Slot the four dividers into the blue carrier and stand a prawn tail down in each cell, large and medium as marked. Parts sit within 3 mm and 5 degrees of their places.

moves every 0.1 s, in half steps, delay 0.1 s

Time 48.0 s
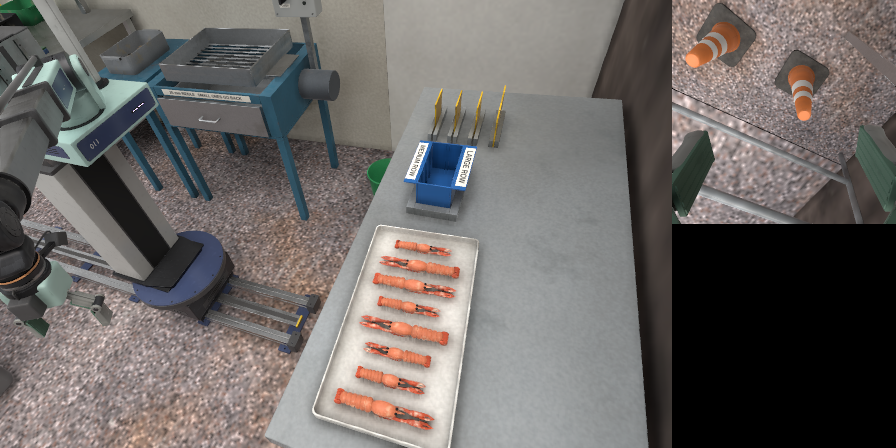C547 R370640332496600495599505515096e361587357

hold
B503500500
B510500500
B520500500
B531500501
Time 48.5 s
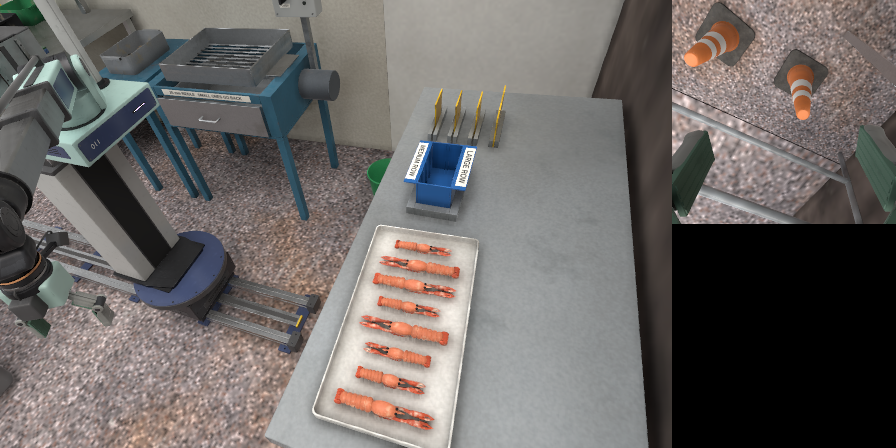C547 R372640331496600495599504515096e362587356

B541501501
B549501501
B556500500
B562500501
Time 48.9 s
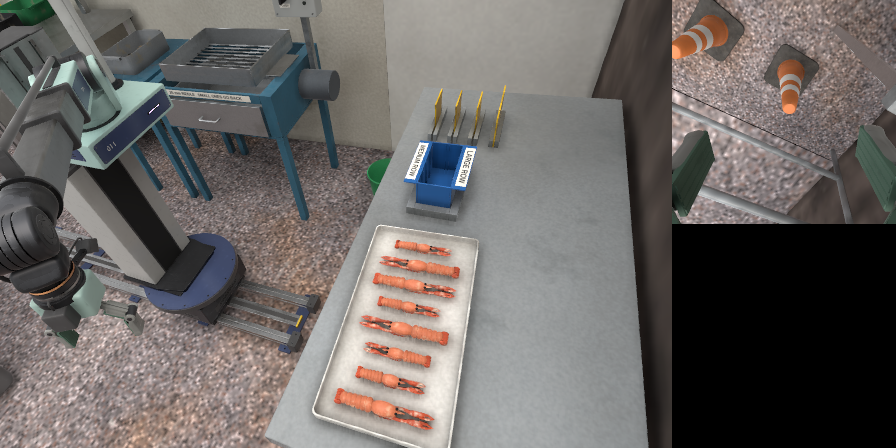C547 R389640325496600494599504516096e377587351

B566500501
B569500501
B570501501
B570501501
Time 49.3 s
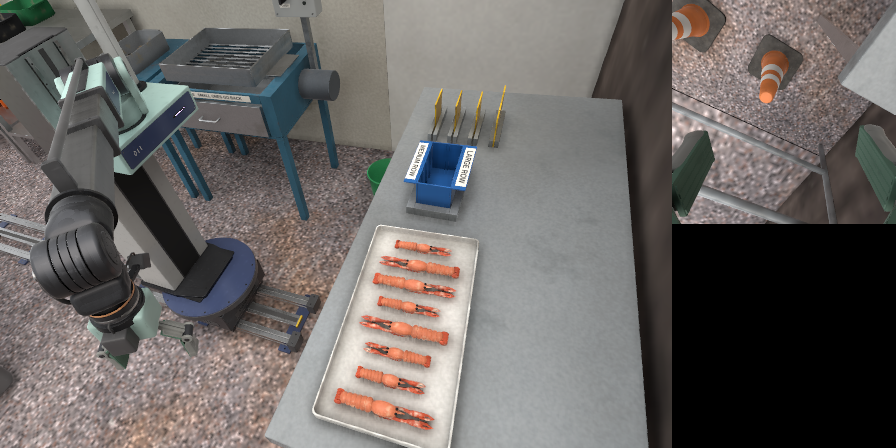C547 R415640314496600495599504516096e403587341

B568500501
B565500501
B560500501
B553500501
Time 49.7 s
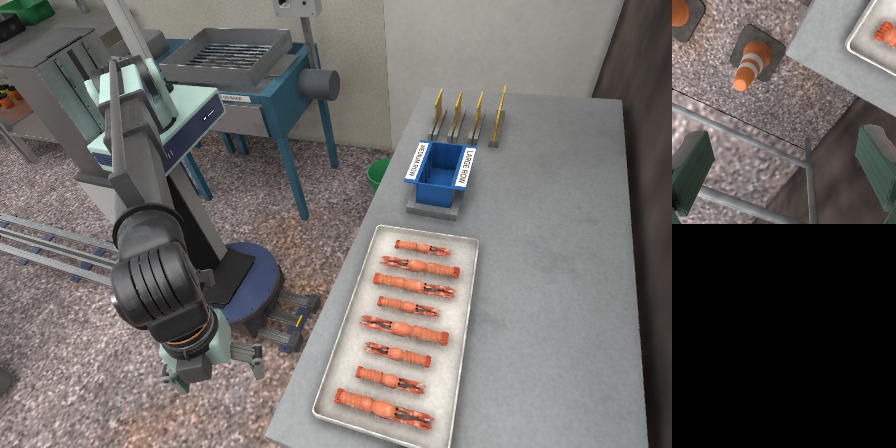C547 R443640304496600495599505516096e430587330

B545500500
B537500500
B528500500
B517500501
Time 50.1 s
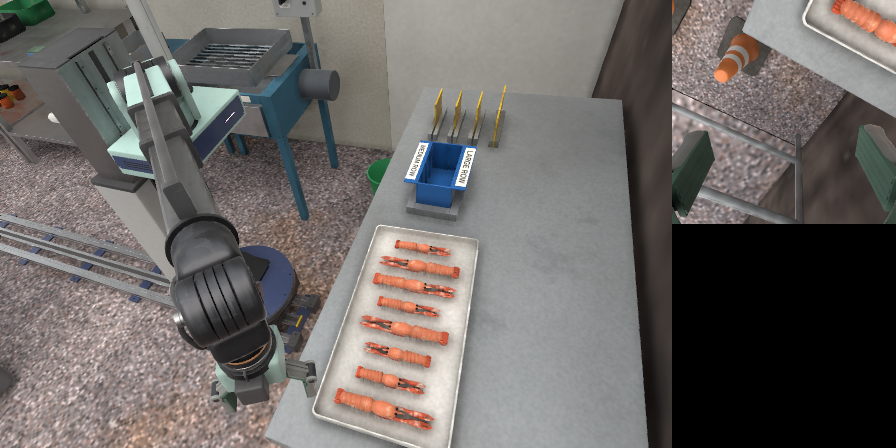C547 R460640297496600495599505516096e449587323

B507500500
hold
hold
hold
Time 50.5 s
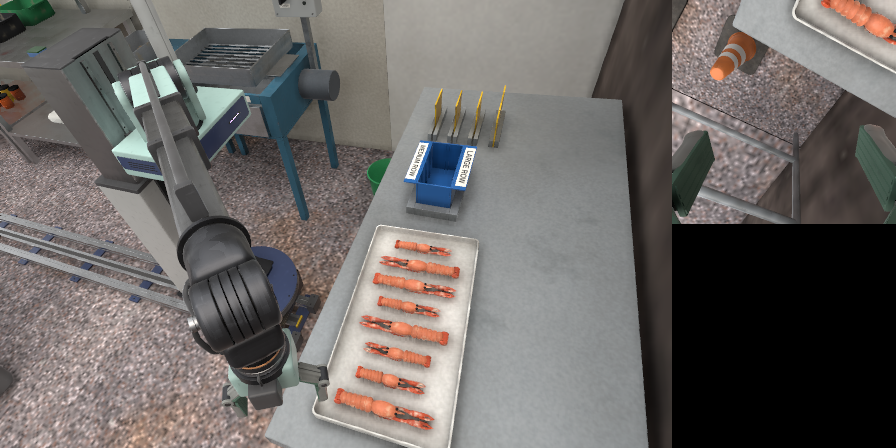C547 R462640296496600495599505516096e453587321

hold
R509500513
R520500531502500501496
R539502557502500499500
R556504581505500497492
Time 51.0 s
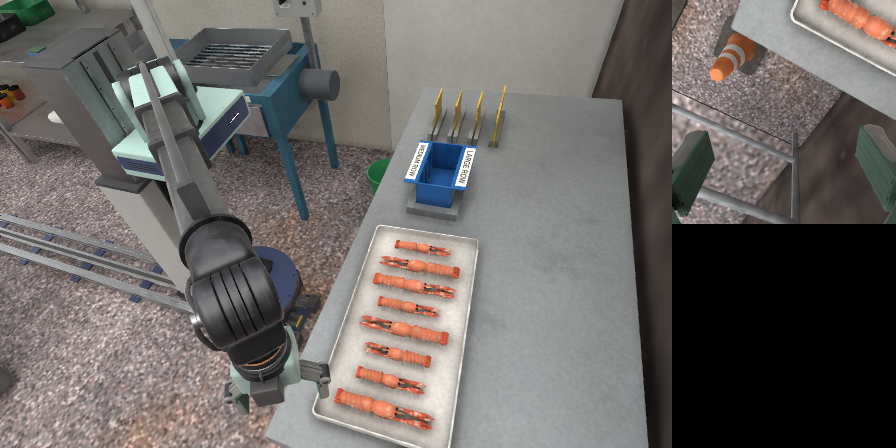C547 R463640298496600495599504516096e454587323

R570506604505500497500
R580508619507500496496
R585508629509502496500
R587510632510504495496
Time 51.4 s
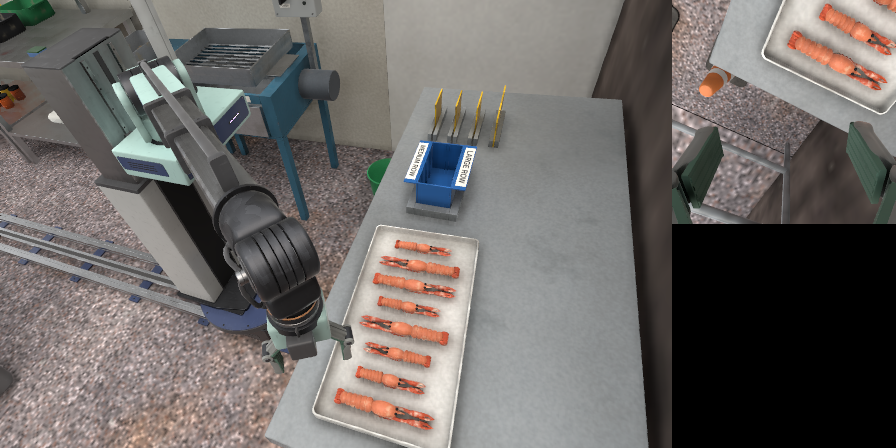C547 R474641314498600498599503516084e462588336

R587510630512506495500
R587508632512506495496
R588508632512506495500
R588508632512508495496
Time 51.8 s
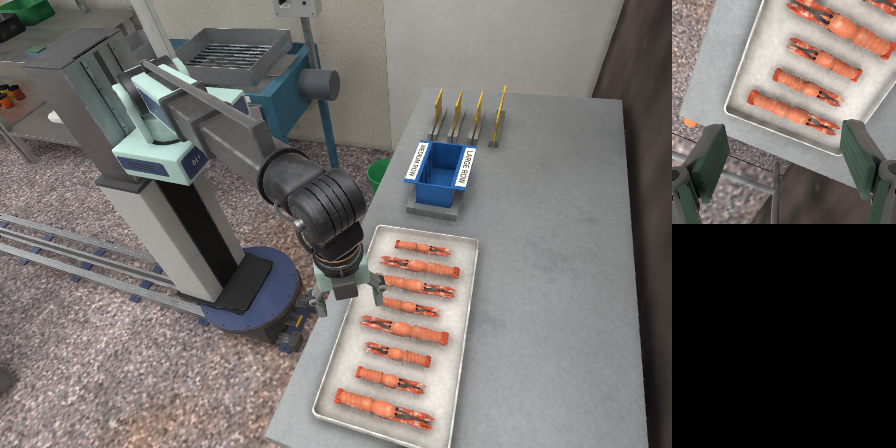C547 R488643337500600504599499513077e472590354

R588508632514508496500
R589508630514510496495
R589510630514510494500
R589510630514510494496
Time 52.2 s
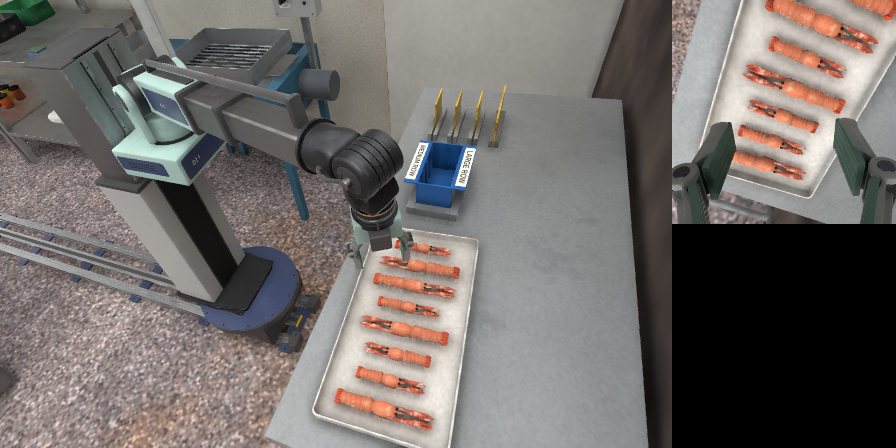C547 R502644359503599511600497509068e483591371

R587510632516512494500
R587508632516512496496
R587508632516512496500
R589508630516512496496
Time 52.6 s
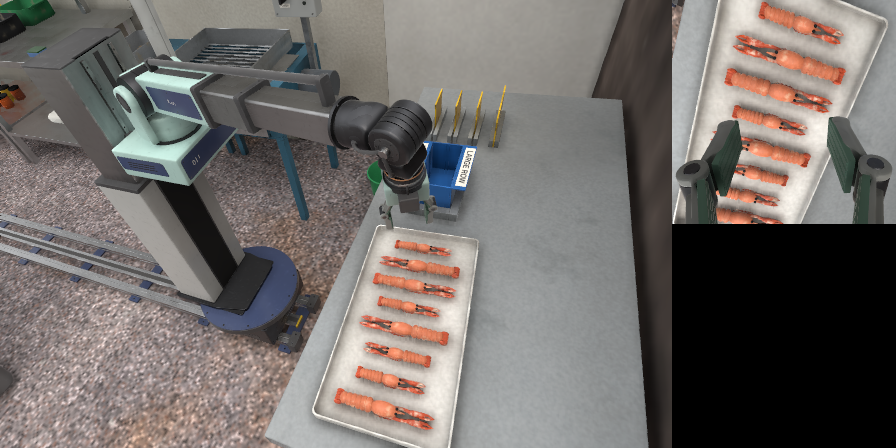C547 R516646382506598519600494502060e493594387

R589508630516512496500
R588508632518514497496
R588508632518514497500
R588508632518514497496
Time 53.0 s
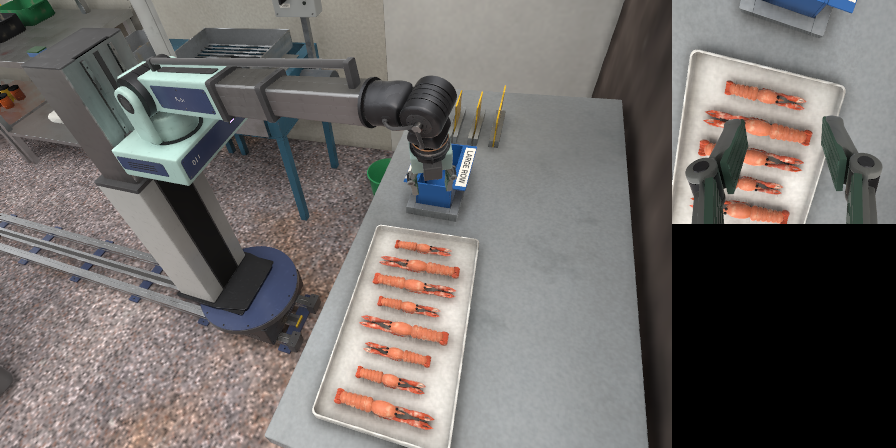C547 R530647405509596527600492494052e504596403

R587508630516514496500
R587508630516514496496
R587508630515514498500
R588508632517512499496
